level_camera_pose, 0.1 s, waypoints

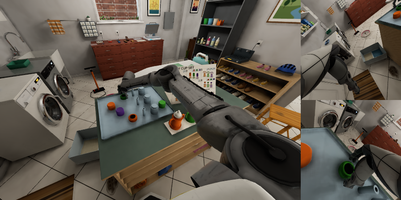R -238 543 711, 0 100 0, -70 0 72, 72, tips 11 6 134, 26 94 136, 7 94 135, -11 43 71. L -634 328 7, 0 100 0, 46 0 -89, 104, tips 9 10 133, 25 -112 135, 6 -113 135, -11 -113 131. Base. Head -27 40. Camera 578, 0 65 76, 100 0 0
R441636428500600500430500572072t500500500i500500500m500500500r500500500 L342582252500600500546500411104t500500500i500500500m500500500r500500500 B500500500 E500500

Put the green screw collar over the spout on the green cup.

R441638428500600500430500571065t501503500i500495500m500495500
